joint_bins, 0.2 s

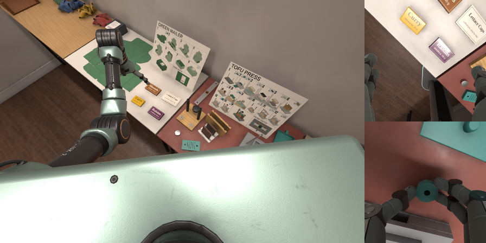R joints -50 29 114 21 -62 -54, 137 -346 33, 0 0 -100, 39 92 0, 23, tips 0 -20 145, 12 20 146, -12 20 147. L joints 37 -6 75 -5 -113 92, 590 193 266, 0 0 -100, 0 -100 0, 126, tips 0 75 145, 12 -74 147, -12 -74 147. Torso joints 945. Base. Camera 111 -8 832, 39 -4 -92, -11 -99 0

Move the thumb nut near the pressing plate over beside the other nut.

148 106 132 118 102 99 16 128 128 128 128 128 128 128 128 128 128 128 127 128 128 128 255 128 128 128 128 128 128 128 128 128 128 128 128 128
